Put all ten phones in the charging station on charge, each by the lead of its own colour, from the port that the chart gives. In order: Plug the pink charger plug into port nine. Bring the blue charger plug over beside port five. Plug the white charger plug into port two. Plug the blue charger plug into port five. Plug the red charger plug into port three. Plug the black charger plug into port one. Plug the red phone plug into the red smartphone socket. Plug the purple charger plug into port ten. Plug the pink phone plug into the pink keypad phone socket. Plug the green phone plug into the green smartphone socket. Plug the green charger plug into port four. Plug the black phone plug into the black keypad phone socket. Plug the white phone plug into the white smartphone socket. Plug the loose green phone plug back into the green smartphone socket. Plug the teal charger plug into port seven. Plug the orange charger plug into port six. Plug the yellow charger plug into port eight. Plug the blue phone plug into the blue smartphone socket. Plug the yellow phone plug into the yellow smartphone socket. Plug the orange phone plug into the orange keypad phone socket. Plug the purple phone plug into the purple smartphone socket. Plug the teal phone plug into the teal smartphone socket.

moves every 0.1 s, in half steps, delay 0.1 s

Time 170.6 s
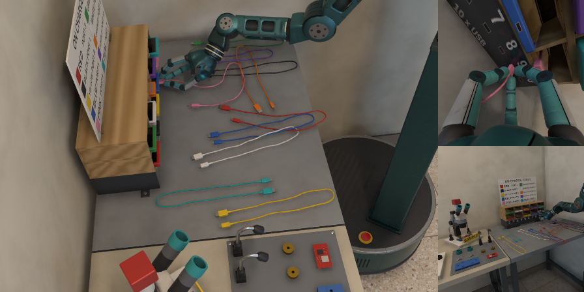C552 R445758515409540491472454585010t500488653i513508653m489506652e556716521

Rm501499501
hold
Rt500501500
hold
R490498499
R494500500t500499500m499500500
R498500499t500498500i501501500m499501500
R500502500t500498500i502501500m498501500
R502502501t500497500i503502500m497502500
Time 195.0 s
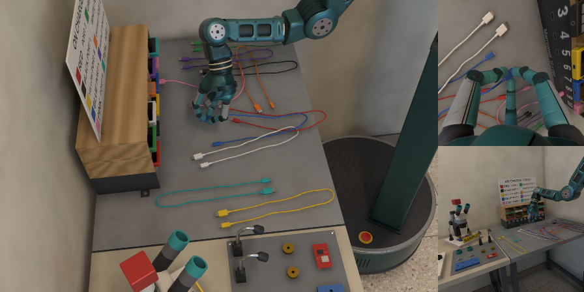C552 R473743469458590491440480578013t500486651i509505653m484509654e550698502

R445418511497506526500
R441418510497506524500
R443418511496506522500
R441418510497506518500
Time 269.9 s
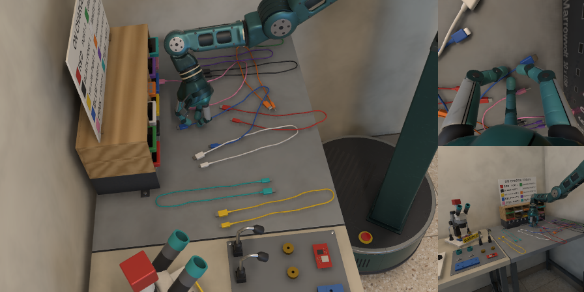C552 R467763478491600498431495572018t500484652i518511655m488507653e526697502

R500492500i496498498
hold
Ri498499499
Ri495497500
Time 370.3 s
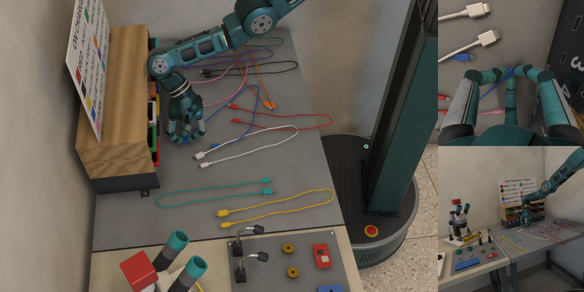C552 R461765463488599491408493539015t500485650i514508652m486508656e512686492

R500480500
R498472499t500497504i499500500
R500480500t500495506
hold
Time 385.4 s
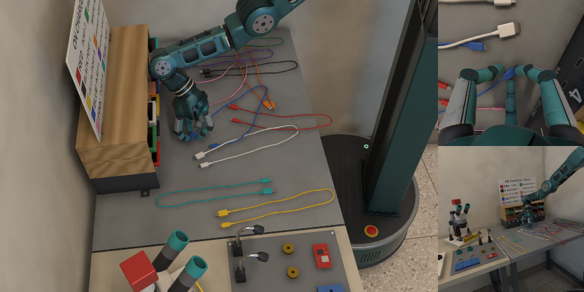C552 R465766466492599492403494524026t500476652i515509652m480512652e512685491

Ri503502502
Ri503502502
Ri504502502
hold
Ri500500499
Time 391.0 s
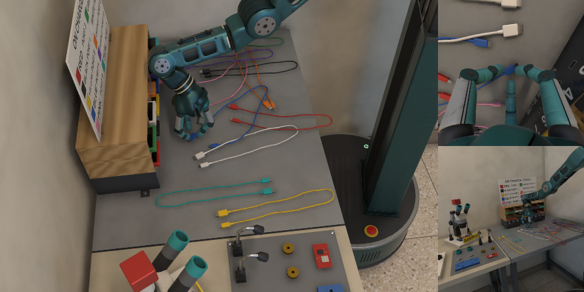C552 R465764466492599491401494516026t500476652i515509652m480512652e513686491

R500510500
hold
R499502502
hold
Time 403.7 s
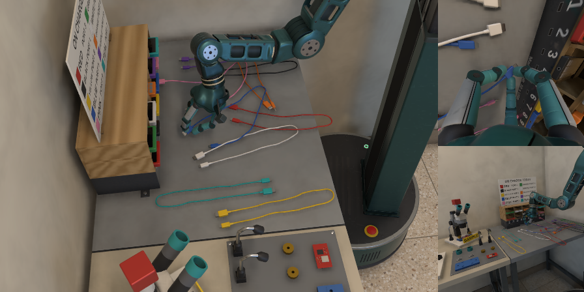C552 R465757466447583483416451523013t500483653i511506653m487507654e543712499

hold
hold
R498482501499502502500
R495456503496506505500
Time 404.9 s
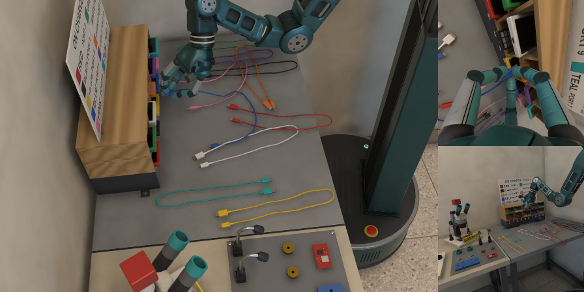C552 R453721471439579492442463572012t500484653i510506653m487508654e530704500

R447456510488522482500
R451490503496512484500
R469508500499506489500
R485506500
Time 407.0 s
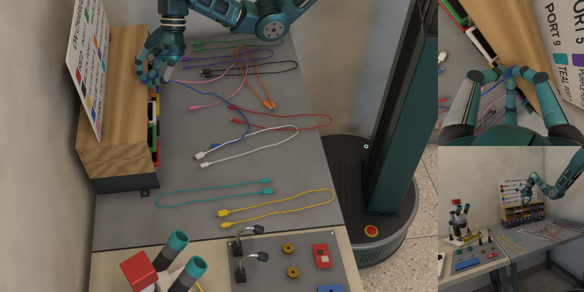C552 R443716472447584495450473582012t500482654i510506654m488507654e520696500

Rt500497499m496502500
Rt500497499i497498498m496502500
Ri496498498
Rt500500501i496497498m501500500
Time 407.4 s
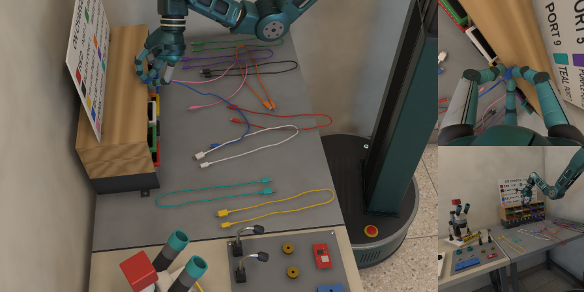C552 R443716472447584495450473582017t500478653i510505652m484509654e520696500

Rt500502501i495497498
Rm502499500
hold
Rt500502500i497498499
Rt500503499
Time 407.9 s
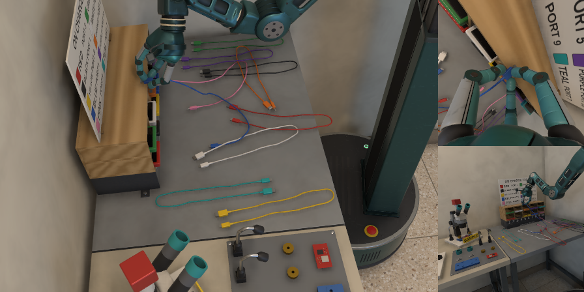C552 R443716472447584495450473582014t500480654i508505652m486508654e520696500

Rt500503499i498499499
Rt500503498
Ri499499499
Rt500507498m504498499
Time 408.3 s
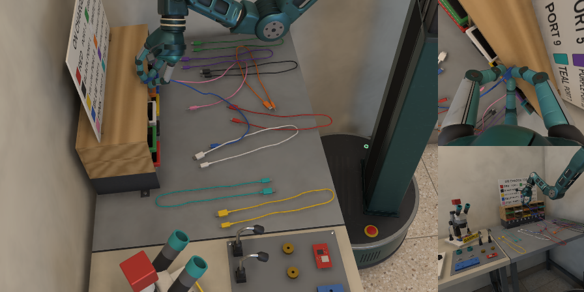C552 R443716472447584495450473582014t500481653i508505652m486508654e520696500

Rt500509497i499500500m506496498
Rt500510497m507496497
Rt500511496m508495496
Rt500511496m509495496
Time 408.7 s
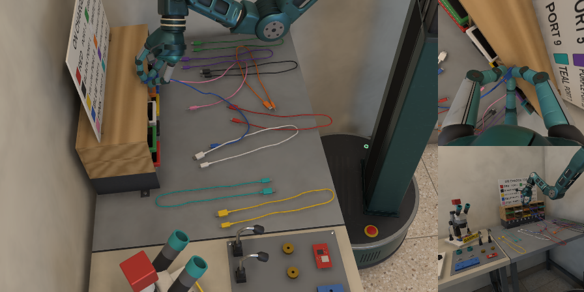C552 R443716472447584495449473582012t500484653i509505653m487508654e520696500

Rt500511495m509495495
hold
hold
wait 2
R499496502
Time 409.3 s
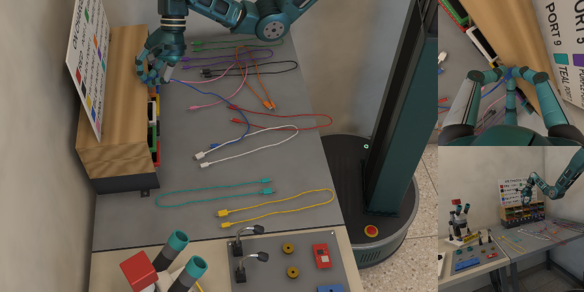C552 R443716472447584495449473582011t500484653i509505653m487508654e520696500

R503490503
R514490502499500504500t500500499i500500499
R527496501499500510500
R535506502499500525500
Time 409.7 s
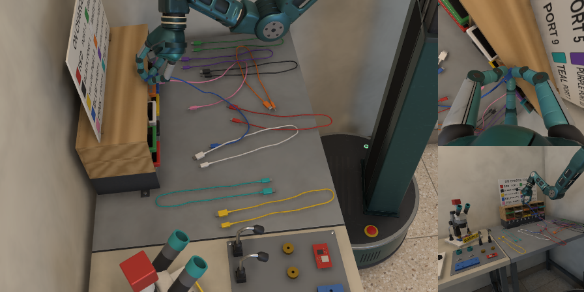C552 R445715473445584495450473582012t500482653i509505652m487508653e523699500

R532514503497500539500t500504498m506496497
R526530503494500550500t500508497i499500501
R518544501494500559500t500511496i498499501m504497498
R510548501495500563500
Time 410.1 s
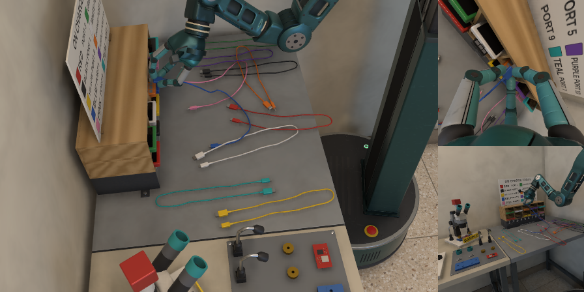C552 R450719473423563492460462583012t500481653i509505653m488507653e545713503

R504542501495500561500
R485524500497500539500
R469508498
R469500498
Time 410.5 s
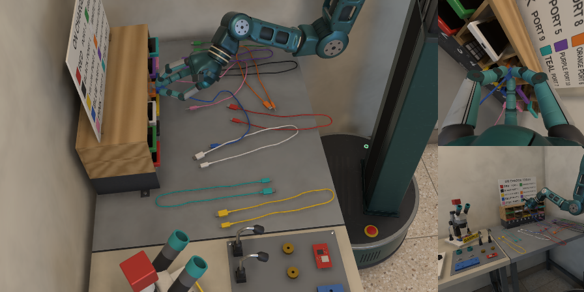C552 R448724473406534491475452584011t500484653i508505653m486508654e558718506

R484500500500500500500
R498494499
R504488501
R506486500
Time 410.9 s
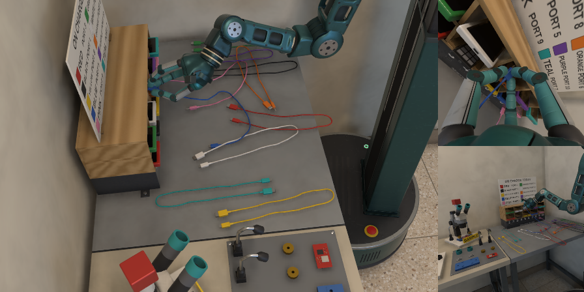C552 R446724473406534491475452584011t500484653i508505653m486508654e557717505

R506488502
R504488499t500499500i501500499
R504488501m506496497
R504486499m505497498
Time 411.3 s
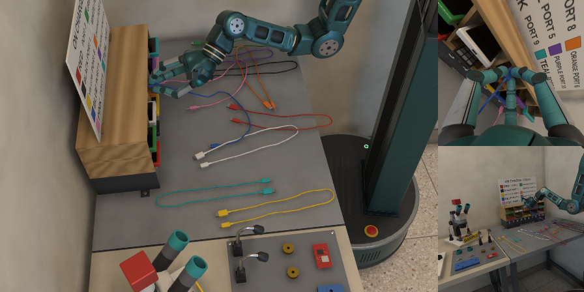C552 R447721473406534491475452584012t500483653i508505652m486508654e557717505

R504486501t500503499
Rt500506498
Rt500509497
R504504499
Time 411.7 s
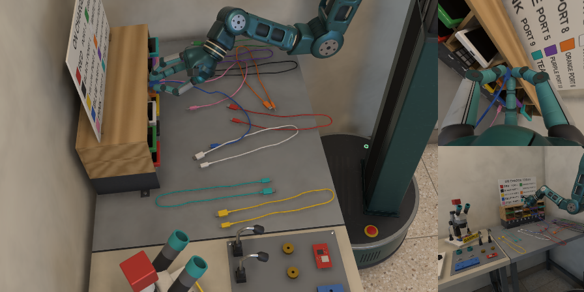C552 R447719473406534491475452584012t500482653i509505652m487508654e556717505

R508506500
Rt500500499
Rm505497498
hold
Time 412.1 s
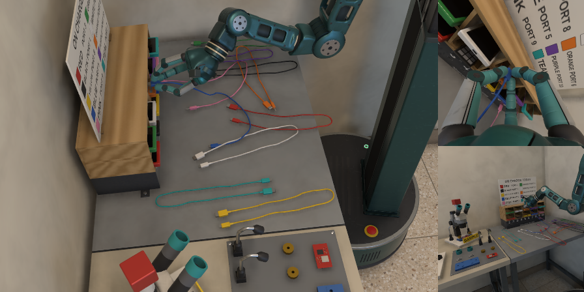C552 R448720473406534491475452584013t500482653i509505652m486508654e558718505

Rt500503499m503498498
R504502501t500505499
R522512502t500507499
R541526503
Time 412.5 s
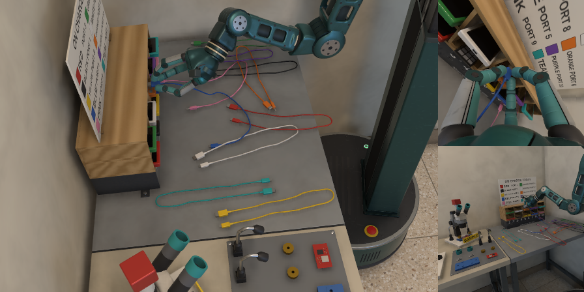C552 R449720473406534491475452584012t500483653i509505652m486508654e560718506

R539554503499498498500
R526580503499498496500
R512596503
R504600501499500496500
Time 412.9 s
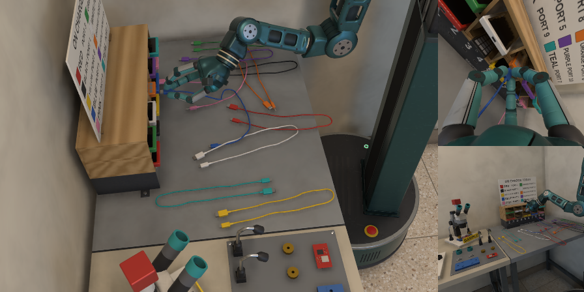C552 R456733474407535490473453584012t500485653i509505652m485509654e568720508

R498598499502500494500
R492588500502500494500
R480570498502500494500
R471548498502502494500
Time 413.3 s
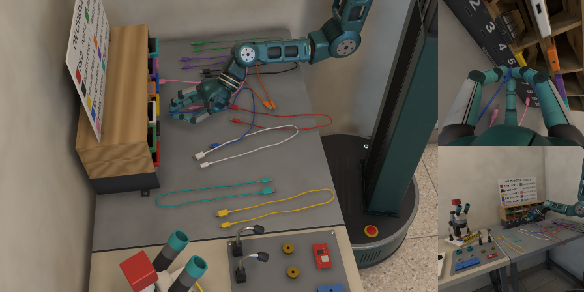C552 R454755474408539491472454584012t500485653i509505652m485509654e566719507

R478524498
hold
hold
hold
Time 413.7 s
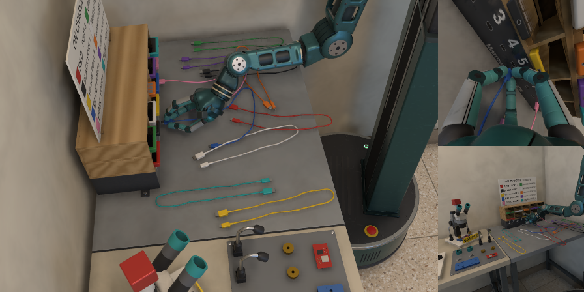C552 R451758473409540492472454584012t500485653i509505652m485509654e563719507

hold
hold
hold
hold
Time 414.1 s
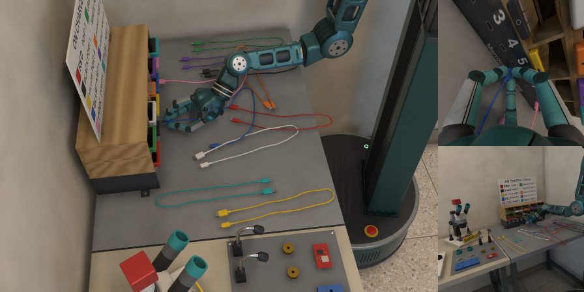C552 R451758474409541492472454584012t500485653i509505652m485509654e563719507

hold
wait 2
Rt500499498i498499500m507496497
Rt500498497
Rt500498497
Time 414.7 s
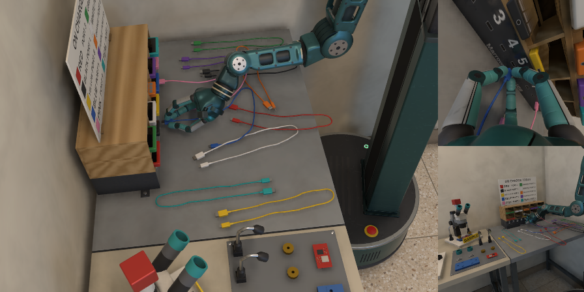C552 R451758474409541492472454584012t500483653i508505652m486508653e563719507

Rt500502498m506497498
Rt500506499m505497498
Rt500505501m505497498
hold
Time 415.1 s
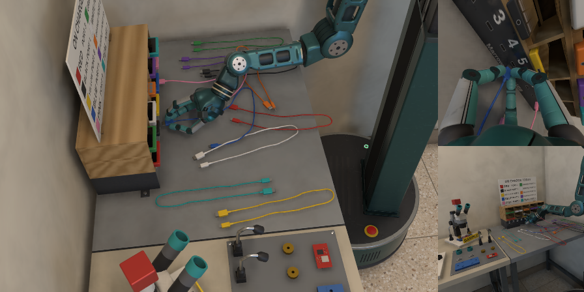C552 R451758474409541492472454584011t500481652i507504652m488507653e563719507

hold
hold
hold
Rt500506497
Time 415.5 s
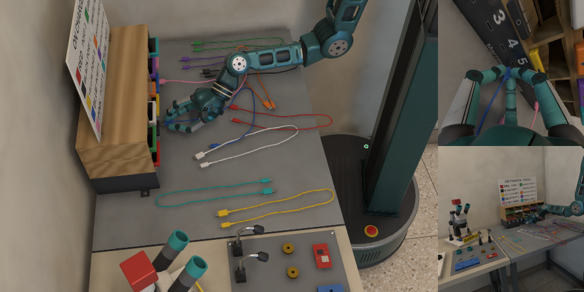C552 R451758474409541492472454584011t500481654i507504652m488507653e563719507

Rt500509496
Rt500511495
Rt500512494
Rt500512494
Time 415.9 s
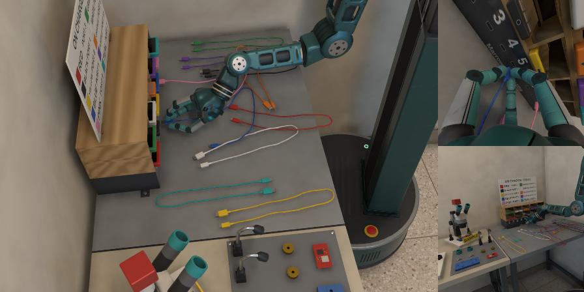C552 R451758474409541492472454584010t500484652i507504652m486508654e563719507

Rt500511495
hold
hold
hold
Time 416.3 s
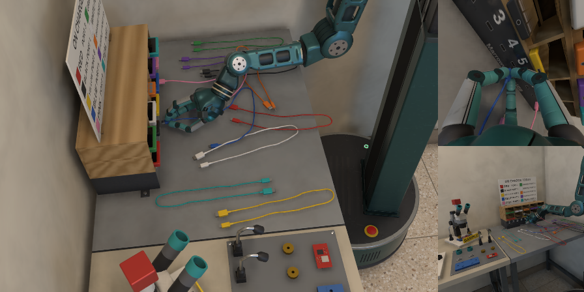C552 R451758474409541492472454584010t500488651i507504652m483510655e563719507

hold
hold
hold
R497502497510504501500
R495502495522510502500
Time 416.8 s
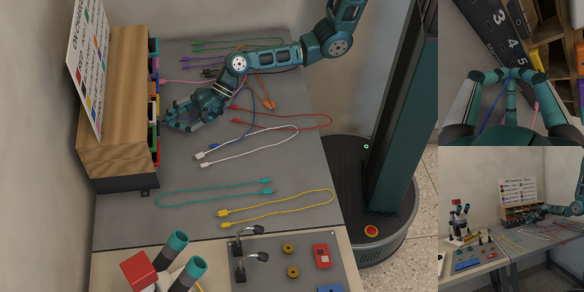C552 R451758473409541494473451583010t500488651i507504652m483510655e563719506

R494502490527512501500
R494500490526512503500
R492502492528512504500
R491502493526512503500
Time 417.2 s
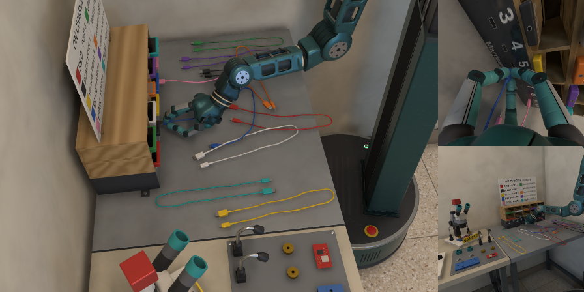C552 R450758472408538510481435574010t500488651i507504652m483510655e561718503

R493500496516508502500
R494500498
R496500499
hold
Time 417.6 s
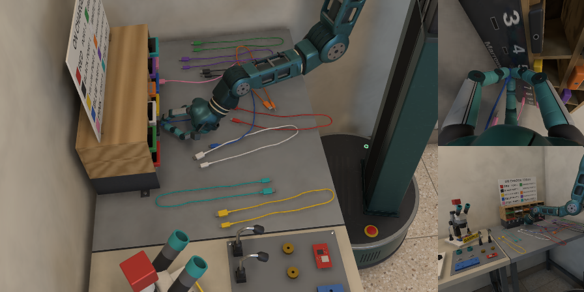C552 R448758472408536516484430569010t500488651i507504652m483510655e559717501

R498500501
hold
R498498501
R496498499
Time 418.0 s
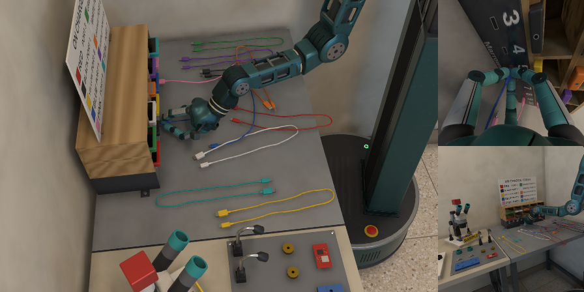C552 R448758472408536515484430570010t500488651i507504652m483510655e558717501

R496498499
hold
R496500499
R494500498
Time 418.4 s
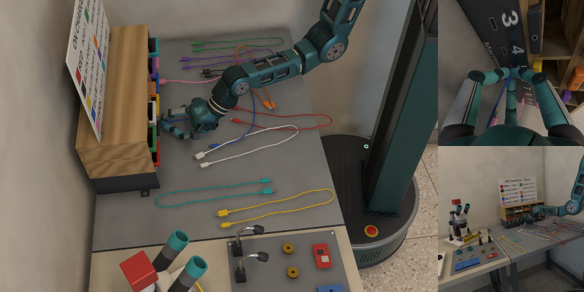C552 R448758472408536516484430570010t500488651i507504652m483510655e558717501

hold
hold
R496500499500500500500
hold
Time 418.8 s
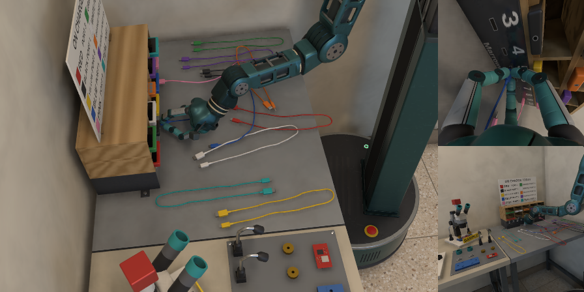C552 R448758471408537516484430570010t500488650i507504652m483510655e558717501

hold
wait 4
R496498499
R494498498
hold
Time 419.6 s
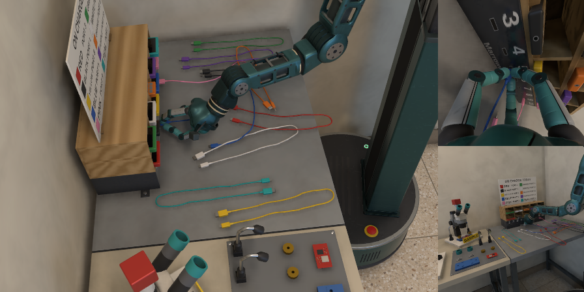C552 R448758471408537516484430570010t500489650i507504652m483510655e558717501

hold
R494498500
R493498502
R491498502
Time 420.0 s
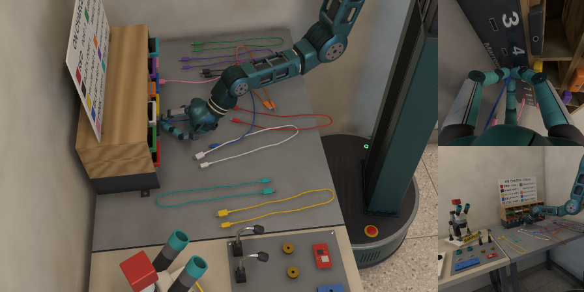C552 R448758472408537516484430570010t500489650i507504652m483510655e558717501

hold
R492496498
R493496496
R491498495
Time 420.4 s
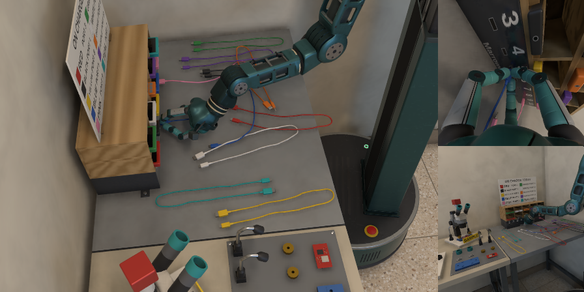C552 R447758471408537516484430569009t500489650i507504652m482510655e557717501

hold
R492498500
R493498504
hold
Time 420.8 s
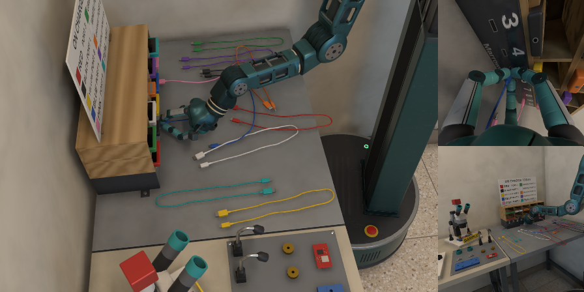C552 R447758471408537516484430570009t500489650i507504652m482510655e557717501

hold
R492496500
R492498498
hold
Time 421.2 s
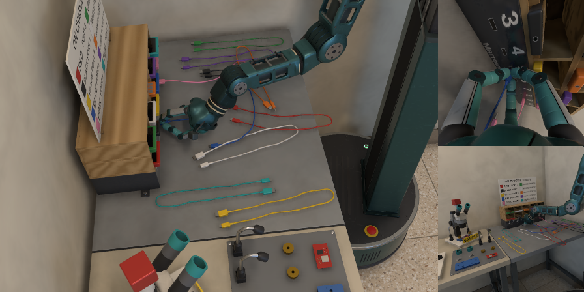C552 R447758471408537516484430569009t500489650i507504652m482510655e557717501

hold
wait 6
R492496498
R493496496
R491498495
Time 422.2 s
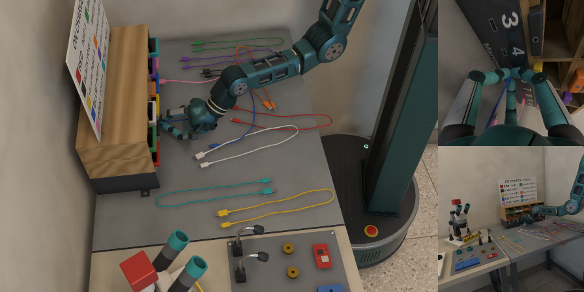C552 R447758471408537516484430570009t500490650i507504652m482510655e557717500

R490500497
R491500502
R490500506
R491498504
